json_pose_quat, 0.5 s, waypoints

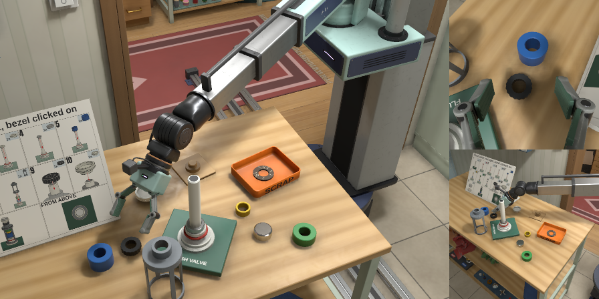R 882 475 71, 64 38 -67, 51 -86 0, 78. Camera 1029 1316 1021, -31 -68 -66, -91 41 1
{"arm": {"position": [0.882, 0.475, 0.071], "rotation": [0.108, -0.882, -0.243, -0.390], "gripper": 0.078}}

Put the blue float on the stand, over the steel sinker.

{"arm": {"position": [0.931, 0.487, 0.068], "rotation": [0.100, -0.884, -0.231, -0.393]}}
